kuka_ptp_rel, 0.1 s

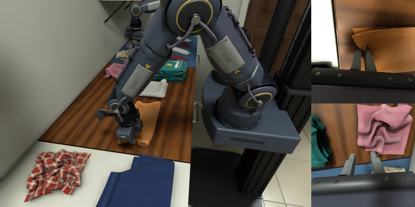R joints 36 50 51 74 -57 73 -71, 583 -306 927, 10 5 -99, 99 0 10, 34. L joints 17 36 0 109 -16 34 -3, 425 269 817, 0 -19 -98, 0 -98 19, 8. Torso joints 503. Base. Camera 229 719 1349, 18 -78 -61, -98 -21 -3

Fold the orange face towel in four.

L: PTP_REL {A1 -0.16, A2 0.04, A3 0.02, A4 0.03, A5 0.04, A6 -0.01, A7 0.16}
L: GRIP(4.3)
